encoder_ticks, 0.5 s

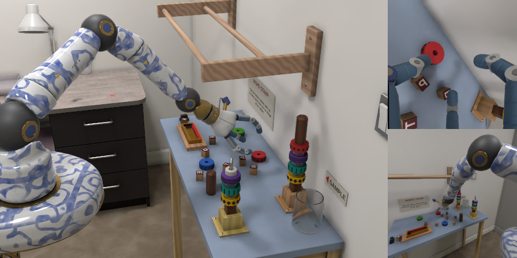R joints -64 61 -32 91 40 -9 66, 633 373 90, 76 15 -63, 46 -81 37, 67, tips 0 -42 147, 36 21 147, -36 21 147. Torso joints 533. Base. Camera 492 -912 799, -2 89 -46, 100 2 -1
1325,2737,1681,3084,2502,1941,2796,67,0,-42,147,36,21,147,-36,21,147,533,0,0,2048

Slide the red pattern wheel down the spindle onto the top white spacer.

1275,2897,1556,2926,2615,2036,2820,68,0,-42,147,37,21,147,-36,21,147,533,0,0,2048
